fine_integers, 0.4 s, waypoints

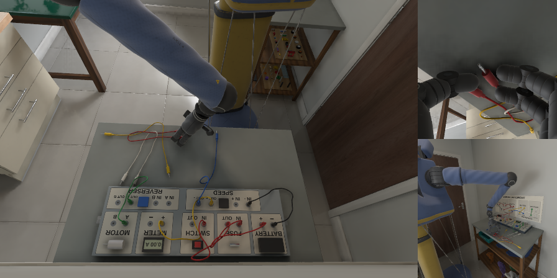R 480 -435 9, -14 -36 -92, 72 -67 15, 20, tips 0 -22 159, 15 20 160, -15 21 160. Base. Camera 961 -482 793, -49 17 -86, 21 97 8
48000,-43513,931,26086,10947,-3942,2033,0,-2225,15868,1517,2024,15973,-1517,2091,15977,0,0,0

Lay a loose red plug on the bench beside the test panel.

47928,-43599,743,26100,10949,-3915,2069,0,-2219,15877,1517,2046,15980,-1517,2130,15997,9,1,5
